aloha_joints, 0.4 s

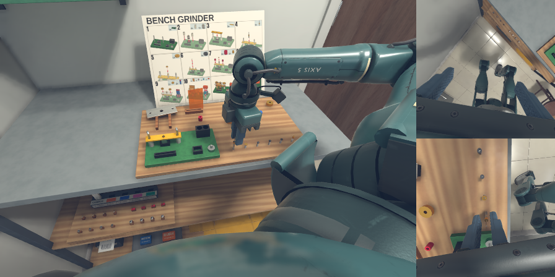R joints 122 87 -127 128 -91 85 -26, 323 -354 62, 0 0 -100, -92 38 0, 17. L joints 147 40 -114 101 133 -98 55, 376 179 340, 0 0 -100, 0 -100 0, 110. Torso joints 332. Base. Head -40 46. Camera 91 -52 441, 53 -45 -72, -65 -76 0
[2.559, 0.692, -1.986, 1.758, 2.330, -1.710, 0.959, 1.00, 2.133, 1.511, -2.215, 2.243, -1.594, 1.486, -0.457, 0.15, 0.332, 0.000, 0.000, 0.000, -0.702, 0.800]

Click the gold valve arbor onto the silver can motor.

[2.559, 0.692, -1.986, 1.758, 2.330, -1.710, 0.959, 1.00, 2.104, 1.507, -2.229, 2.240, -1.622, 1.450, -0.454, 0.15, 0.332, 0.000, 0.000, 0.001, -0.702, 0.800]
